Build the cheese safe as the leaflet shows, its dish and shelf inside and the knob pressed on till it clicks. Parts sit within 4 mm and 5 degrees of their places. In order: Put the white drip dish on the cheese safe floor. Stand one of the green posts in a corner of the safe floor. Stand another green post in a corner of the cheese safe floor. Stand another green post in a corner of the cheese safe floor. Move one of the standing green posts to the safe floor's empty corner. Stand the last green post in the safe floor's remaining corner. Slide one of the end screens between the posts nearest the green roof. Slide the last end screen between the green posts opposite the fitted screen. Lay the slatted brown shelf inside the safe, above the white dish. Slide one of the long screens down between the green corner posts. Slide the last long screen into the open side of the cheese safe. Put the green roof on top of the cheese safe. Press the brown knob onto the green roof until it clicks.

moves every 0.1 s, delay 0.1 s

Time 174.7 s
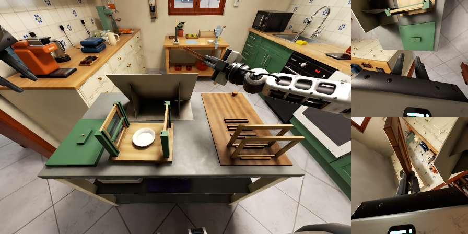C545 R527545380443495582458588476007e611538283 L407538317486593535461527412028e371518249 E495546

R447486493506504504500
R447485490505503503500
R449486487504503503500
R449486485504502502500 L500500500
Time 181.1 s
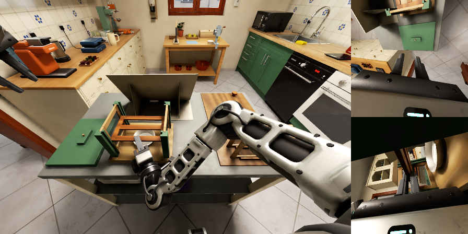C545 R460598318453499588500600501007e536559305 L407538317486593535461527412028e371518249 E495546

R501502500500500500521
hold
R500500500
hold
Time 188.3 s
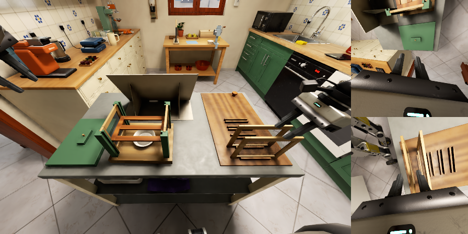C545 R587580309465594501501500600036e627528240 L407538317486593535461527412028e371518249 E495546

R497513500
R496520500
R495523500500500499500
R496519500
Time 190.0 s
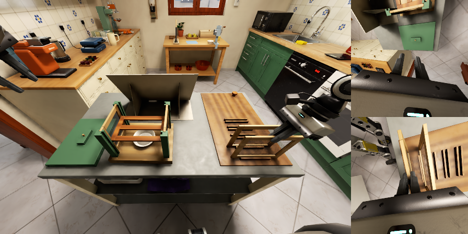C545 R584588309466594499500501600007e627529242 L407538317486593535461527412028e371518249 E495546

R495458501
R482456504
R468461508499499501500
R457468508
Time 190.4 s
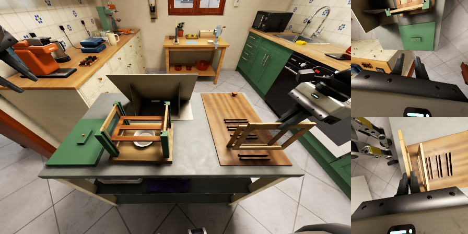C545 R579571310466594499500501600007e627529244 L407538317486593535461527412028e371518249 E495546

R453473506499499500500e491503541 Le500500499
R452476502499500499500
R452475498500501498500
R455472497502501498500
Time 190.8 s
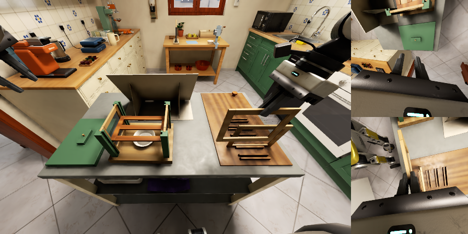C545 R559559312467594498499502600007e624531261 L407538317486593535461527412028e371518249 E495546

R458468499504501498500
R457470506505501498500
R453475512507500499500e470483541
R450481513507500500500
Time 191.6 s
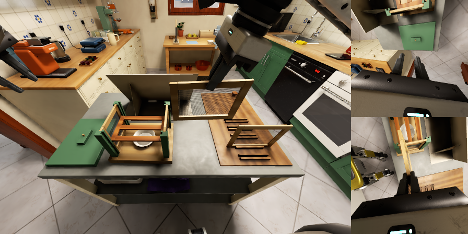C545 R520541317471595512500487599007e599520295 L407538317486593535461527412028e371518249 E495546

R445493494507500502500
R447494491507500502500e458481515
R448495488506500502500
R448497484506500503500
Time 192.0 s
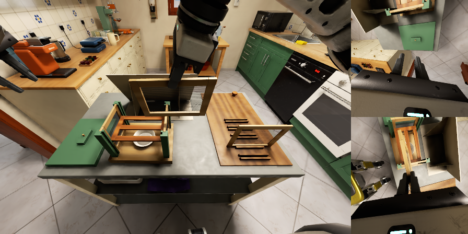C545 R493538315469592522501477597007e580514305 L407538317486593535461527412028e371518249 E495546

R449499481506500503500
R451501478505500502500
R453504476505501502500
R461509478504501503500
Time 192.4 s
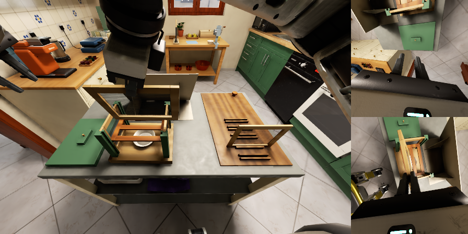C545 R471538306466589530502469595007e560507308 L407538317486593535461527412028e371518249 E495546

R471514482503500502500
R485515490
R495512496
R500507499
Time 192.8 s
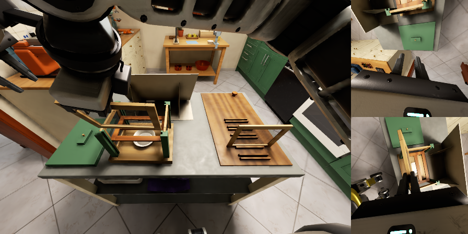C545 R461544300465588533503466594007e547506308 L407538317486593535461527412028e371518249 E495546

hold
hold
hold
R500502500
R500504500
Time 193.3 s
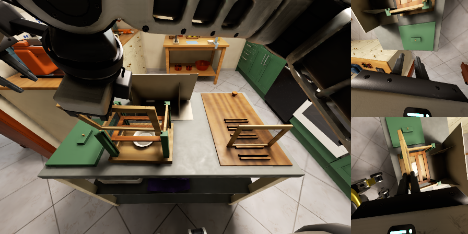C545 R461545300465588533503466594007e546507308 L407538317486593535461527412028e371518249 E495546

R500505499
R500503498500501500500
R500502498500502501500
R500502498
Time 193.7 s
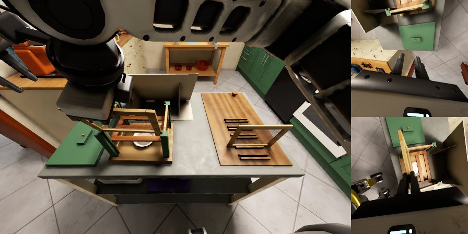C545 R461547299465588533504466594007e546508308 L407538317486593535461527412028e371518249 E495546

R501502499500501500500
R502501500500500499500
R501501499500499498500
R500501499500499498500
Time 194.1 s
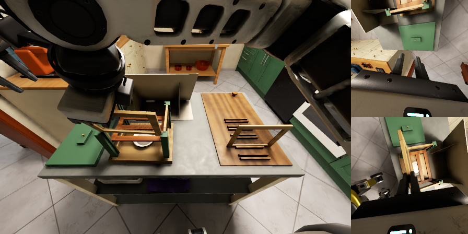C545 R461548299466588534505466594007e546508308 L407538317486593535461527412028e371518249 E495546

R499501499500499498500
R499500501498499499500e501499500
R499499507494499500500e505504502
R500498513489499500500e508510504
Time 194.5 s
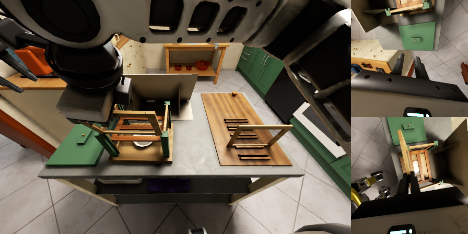C545 R461548299467589531502468595007e545508308 L407538317486593535461527412028e371518249 E495546

R500498516487500500500e508511504
R500498517486500501500
R500499517486500501500
R500501516487500500500
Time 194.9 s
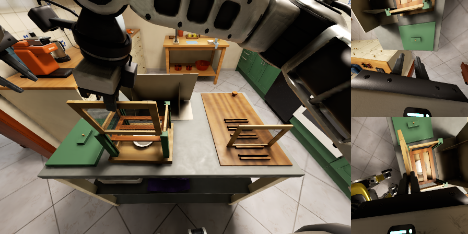C545 R461547306466593512502487599007e548512310 L407538317486593535461527412028e371518249 E495546

R499502512491500500500
R499502507495500500500
R500501503
R500500501
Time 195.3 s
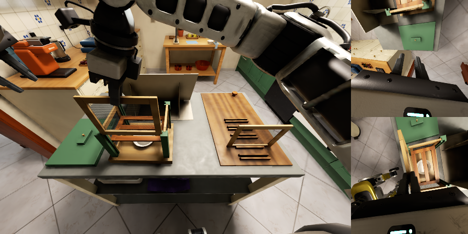C545 R461548311466594501502500600007e549517311 L407538317486593535461527412028e371518249 E495546

hold
R500500500
R500501500
R500505500
R500510500
R500519500
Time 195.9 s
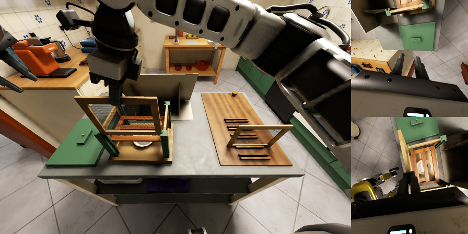C545 R460549311466594501502499600007e549517311 L407538317486593535461527412028e371518249 E495546

R500528500
R500533500499500500500
R500534500
R500534500
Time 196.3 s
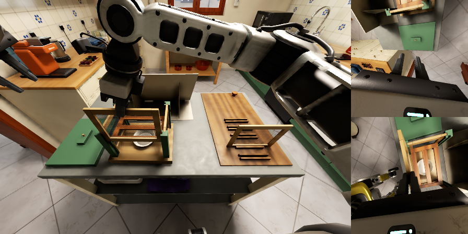C545 R460560311466594501502500600007e550524312 L407538317486593535461527412028e371518249 E495546

R500534500e504515501
R500533500
R500532500
R500528499
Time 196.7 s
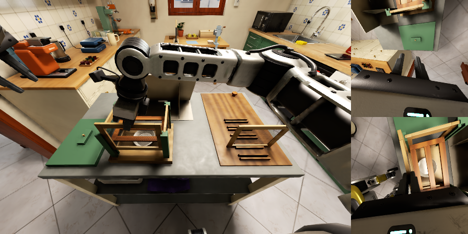C545 R460575311466594501502500600007e551531312 L407538317486593535461527412028e371518249 E495546

R500521500
R500513500
R500508500
hold
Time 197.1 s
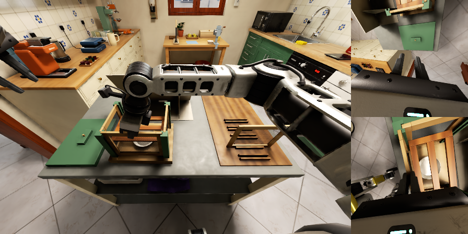C545 R460585311466594500502500600007e551537312 L407538317486593535461527412028e371518249 E495546

hold
hold
R500501500500500499521
hold
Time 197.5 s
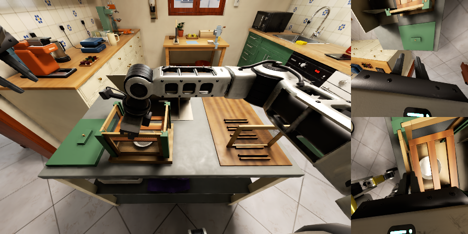C545 R460585311466594500502500600008e551537312 L407538317486593535461527412028e371518249 E495546

R500500500500500500500
hold
hold
hold
R502493500
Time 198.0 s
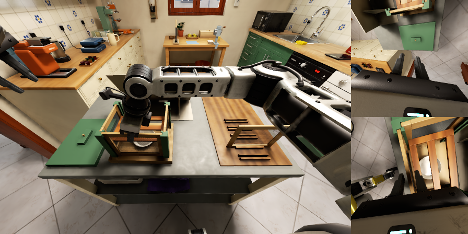C545 R460586311466594500502500600028e551537312 L407538317486593535461527412028e371518249 E495546

R504484500
R508473500
R513467500
R526477502e525485499
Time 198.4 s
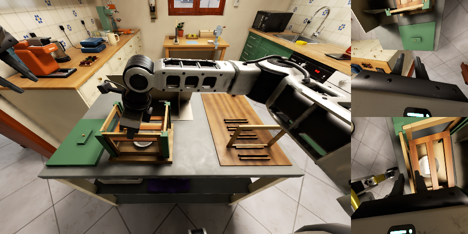C545 R462579311466594500502500600028e553534312 L407538317486593535461527412028e371518249 E495546

R539491504e539496498
R549499506e549504494
R554502505e553504489
R555502505
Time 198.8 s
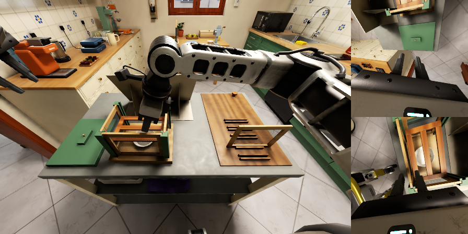C545 R478573312466594501502500600028e568531311 L407539317486593535461527412028e371518249 E495545

R555502506
R555502506
R554502506
R554503505500499500500
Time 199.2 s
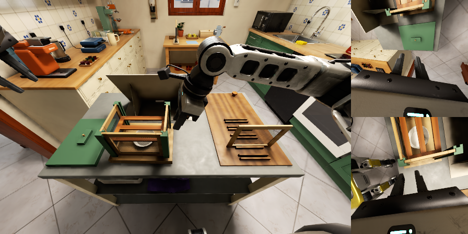C545 R502574314466594501502500600028e591533302 L407538317486593535461528412028e371518249 E495546

R555503505500499500508
R555503506
R554502506e535496461
R554502506
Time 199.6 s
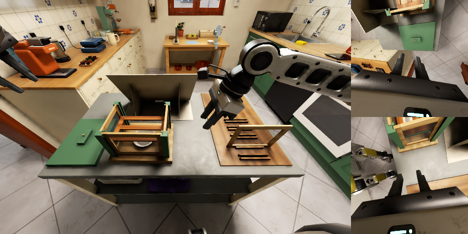C545 R525575316466594501501500600036e609535286 L407538317486593535461527412028e371518249 E495546

R555501506
R555501506
R554501506
R554501506
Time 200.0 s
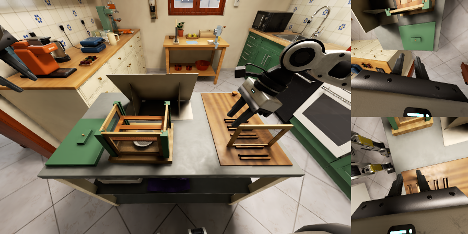C545 R549575319466594501501500600036e620533269 L407538317486593535461528412028e371518249 E495546

R555501507500499500500
R554501507
R551501506
R543503505
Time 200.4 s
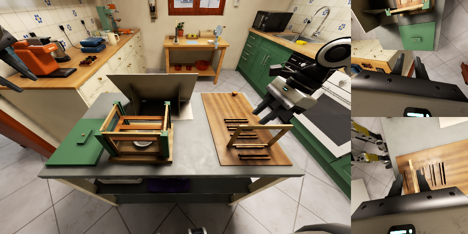C545 R573575321465594500501500600036e625532257 L407538317486593535461528412028e371518249 E495546

R532506504
R516509502
R503510501
R499507500
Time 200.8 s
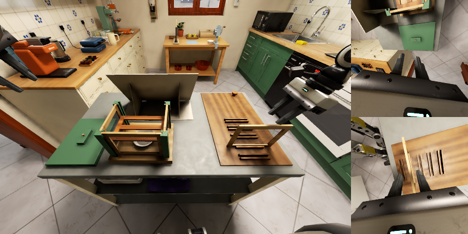C545 R587577322465594500500500600036e626532253 L407538317486593535461527412028e371518249 E495546

R499503500
hold
hold
R499505500
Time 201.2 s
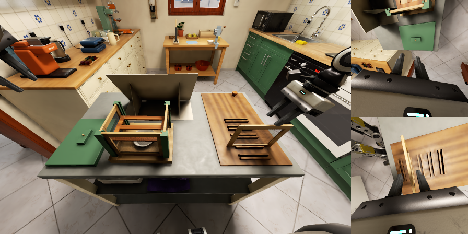C545 R587579323466594500500500600036e626532253 L407538317486593535461527412028e371518249 E495546

R497510500
R496517499
R495522500
R495521500
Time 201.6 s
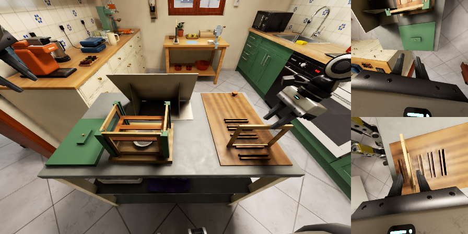C545 R586585322466594500500500600036e626532253 L407538317486593535461527412028e371518249 E495546

R496515500
R498508499
hold
hold
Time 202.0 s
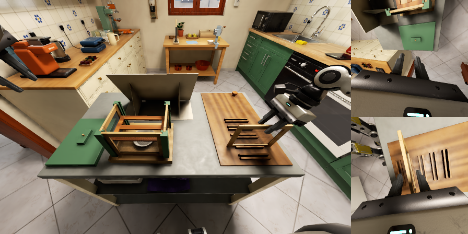C545 R584590322466594500500500600036e625533254 L407538317486593535461527412028e371518249 E495546

R500500500500500500464
hold
hold
hold
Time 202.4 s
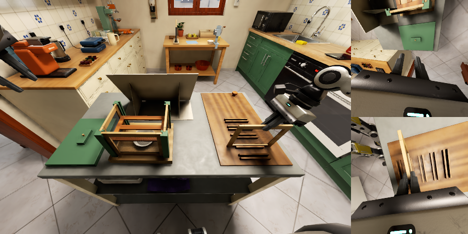C545 R584590322466594500500500600007e625533254 L407538317486593535461527412028e371518249 E495546

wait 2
R500493500
R500485500
R499475501
R494470503
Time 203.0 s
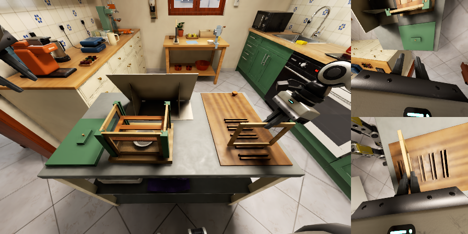C545 R584586322466594500500500600007e625533254 L407538317486593535461527412028e371518249 E495546

R480476510502501500500
R466485516504501499500e495500521
R457488519506502499500e493498526
R453487520508503499500
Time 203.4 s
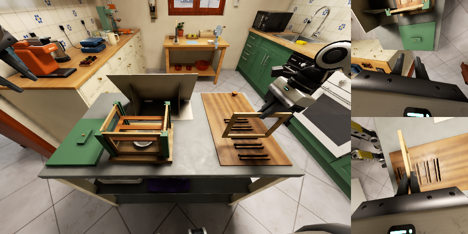C545 R574577327467594504502496600007e624533259 L407538317486593535461527412028e371518249 E495546

R452486520509504499500
R452486519509505499500
R452485519509505499500
R453484518509504499500
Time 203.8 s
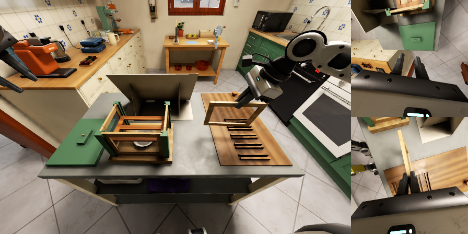C545 R553571336470593519508483598007e619533272 L407538317486593535461527412028e371518249 E495546

R452483518509503499500
R452483517508503499500e472493536
R452484515506502500500e469491533
R452484513504500500500e465489532
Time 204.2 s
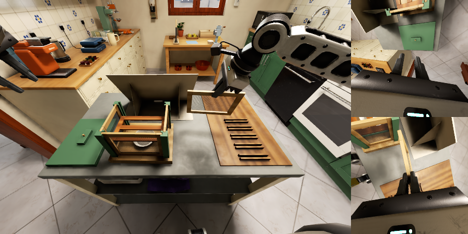C545 R532564344473591531512471595007e608532287 L407538317486593535461527412028e371518249 E495546

R451483511503499500500
R450483509502498501500
R450483506501497501500
R450482504501496501500
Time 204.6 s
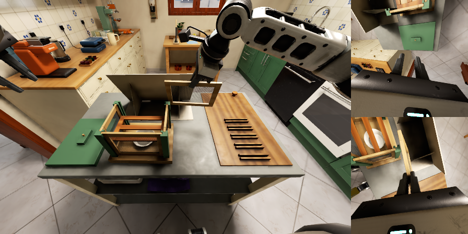C545 R511557349472590534510468594007e593527301 L407538317486593535461527412028e371518249 E495546

R449483500500496502500
R449483497500496502500
R450483493500496502500e459487510
R451484490501497502500e459485507
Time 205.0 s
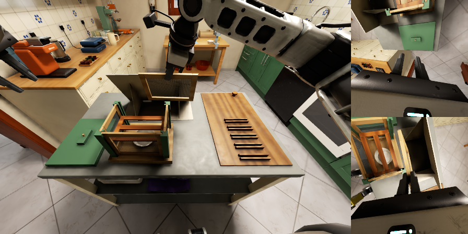C545 R489550349468589531505468595007e574523309 L407538317486593535461527412028e371518249 E495546

R452485487501498502500e460486504
R453487484502498502500e463487501
R460489484502499502500e469490499
R469493486502500502500
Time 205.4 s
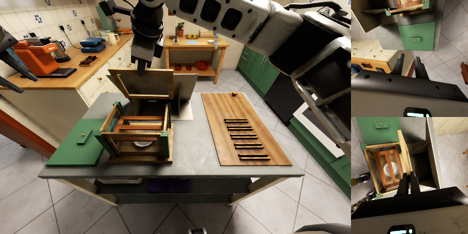C545 R468544343465588532503467594007e557516311 L407538317486593535461527412028e371518249 E495546

R483501492
R494507497
R500507500
hold
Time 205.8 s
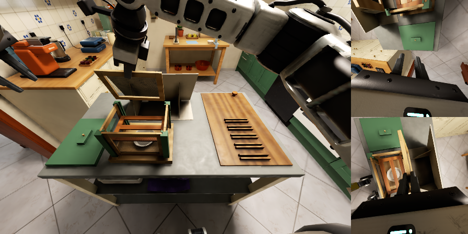C545 R461544340464587533504466594007e550516311 L407538317486593535461527412028e371518249 E495546

hold
hold
R500502500500500499500
R500504499
R500504499
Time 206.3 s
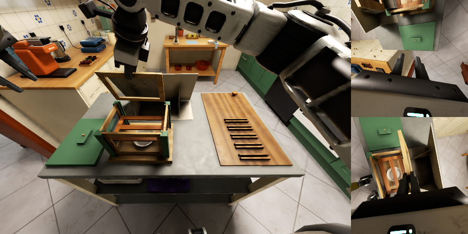C545 R462545340464587533503466594007e550516311 L407538317486593535461527412028e371518249 E495546

R500504499
R500503498500502500500
R500502498
R501501498501501500500
